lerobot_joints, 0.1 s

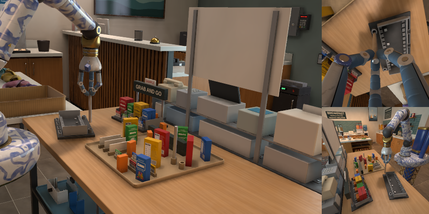R joints -4 25 25 96 -11 61 -87, 486 191 189, -1 2 -100, -49 87 2, 5, tips 0 -10 146, 10 5 146, -9 5 146. Torso joints 537. Base. Camera -60 -1055 491, 57 78 -25, 81 -58 5
{"j1.pos": -4.3, "j2.pos": 25.5, "j3.pos": 25.1, "j4.pos": 96.3, "j5.pos": -10.8, "j6.pos": 60.8, "j7.pos": -87.0, "grip.pos": 4, "thumb_x.pos": 0.0, "thumb_y.pos": -10.2, "thumb_z.pos": 145.5, "index_x.pos": 9.6, "index_y.pos": 5.4, "index_z.pos": 146.3, "middle_x.pos": -9.2, "middle_y.pos": 5.2, "middle_z.pos": 146.0, "t1.pos": 536.7, "forward.pos": 0.0, "left.pos": 0.0, "turn_left.pos": 0.0}

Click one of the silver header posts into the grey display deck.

{"j1.pos": -4.3, "j2.pos": 26.2, "j3.pos": 25.1, "j4.pos": 95.7, "j5.pos": -10.7, "j6.pos": 61.2, "j7.pos": -87.1, "grip.pos": 17, "thumb_x.pos": 0.0, "thumb_y.pos": 13.2, "thumb_z.pos": 129.8, "index_x.pos": -20.9, "index_y.pos": -12.5, "index_z.pos": 119.9, "middle_x.pos": 20.8, "middle_y.pos": -10.9, "middle_z.pos": 121.0, "t1.pos": 536.7, "forward.pos": 0.1, "left.pos": 0.0, "turn_left.pos": 0.0}
